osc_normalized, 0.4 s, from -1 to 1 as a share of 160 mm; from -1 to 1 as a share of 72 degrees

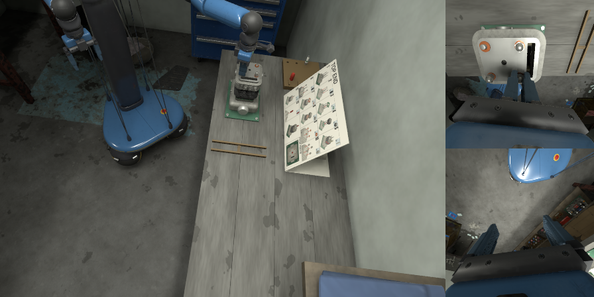R 218 -222 192, 10 0 -99, 0 100 0, 94. L 636 264 210, 0 0 -100, 56 -83 0, 13. Base. Camera 1225 -406 1046, -35 37 -86, 63 78 8

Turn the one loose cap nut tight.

[0.000, 0.000, 0.000, 0.000, 0.000, 0.000, -1.00, 0.000, -0.001, 0.006, 0.000, 0.000, -0.186, 0.40, 0.000, 0.000, 0.000]
